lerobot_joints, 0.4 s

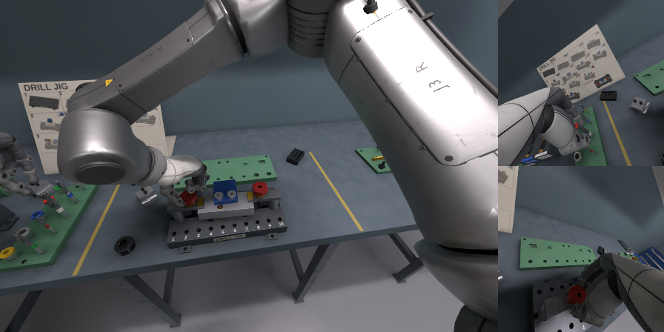R joints 124 18 -96 98 -81 93 -36, 449 84 114, 0 1 -100, 70 -71 -1, 27, tips 15 27 134, 26 72 135, 6 69 134, -11 46 61. L joints 103 109 -84 127 -95 72 -125, 461 380 192, 0 0 -100, -97 -23 0, 6, tips 16 -34 134, 17 -67 135, 7 -47 80, -11 -43 71. Torso joints 618. Base. Head -9 41. Camera 137 -11 465, 74 -12 -66, -16 -99 0
{"right_j1.pos": 123.8, "right_j2.pos": 18.3, "right_j3.pos": -95.9, "right_j4.pos": 98.5, "right_j5.pos": -81.4, "right_j6.pos": 92.6, "right_j7.pos": -36.5, "right_grip.pos": 26, "right_thumb_x.pos": 14.8, "right_thumb_y.pos": 27.5, "right_thumb_z.pos": 133.7, "right_index_x.pos": 25.9, "right_index_y.pos": 71.8, "right_index_z.pos": 135.2, "right_middle_x.pos": 6.2, "right_middle_y.pos": 69.0, "right_middle_z.pos": 134.3, "right_ring_x.pos": -10.8, "right_ring_y.pos": 45.5, "right_ring_z.pos": 60.6, "left_j1.pos": 102.8, "left_j2.pos": 109.4, "left_j3.pos": -84.5, "left_j4.pos": 126.9, "left_j5.pos": -95.4, "left_j6.pos": 71.7, "left_j7.pos": -124.6, "left_grip.pos": 6, "left_thumb_x.pos": 15.8, "left_thumb_y.pos": -34.2, "left_thumb_z.pos": 134.4, "left_index_x.pos": 16.5, "left_index_y.pos": -67.2, "left_index_z.pos": 135.2, "left_middle_x.pos": 7.2, "left_middle_y.pos": -46.6, "left_middle_z.pos": 79.9, "left_ring_x.pos": -10.8, "left_ring_y.pos": -43.3, "left_ring_z.pos": 71.3, "t1.pos": 618.4, "forward.pos": 0.0, "left.pos": 0.0, "turn_left.pos": 0.0, "pan.pos": -9.0, "tilt.pos": 41.0}

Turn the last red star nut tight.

{"right_j1.pos": 121.3, "right_j2.pos": 13.1, "right_j3.pos": -100.7, "right_j4.pos": 82.6, "right_j5.pos": -61.2, "right_j6.pos": 102.0, "right_j7.pos": -10.7, "right_grip.pos": 11, "right_thumb_x.pos": 15.8, "right_thumb_y.pos": 59.6, "right_thumb_z.pos": 122.7, "right_index_x.pos": 23.7, "right_index_y.pos": 54.2, "right_index_z.pos": 129.3, "right_middle_x.pos": 5.6, "right_middle_y.pos": 55.5, "right_middle_z.pos": 128.2, "right_ring_x.pos": -10.8, "right_ring_y.pos": 45.5, "right_ring_z.pos": 60.3, "left_j1.pos": 102.9, "left_j2.pos": 109.3, "left_j3.pos": -84.5, "left_j4.pos": 126.8, "left_j5.pos": -95.3, "left_j6.pos": 71.7, "left_j7.pos": -124.6, "left_grip.pos": 6, "left_thumb_x.pos": 15.8, "left_thumb_y.pos": -34.2, "left_thumb_z.pos": 133.6, "left_index_x.pos": 16.4, "left_index_y.pos": -67.0, "left_index_z.pos": 135.1, "left_middle_x.pos": 7.1, "left_middle_y.pos": -46.6, "left_middle_z.pos": 80.1, "left_ring_x.pos": -10.8, "left_ring_y.pos": -43.3, "left_ring_z.pos": 71.4, "t1.pos": 618.2, "forward.pos": 0.2, "left.pos": 0.1, "turn_left.pos": 0.0, "pan.pos": -8.8, "tilt.pos": 41.0}
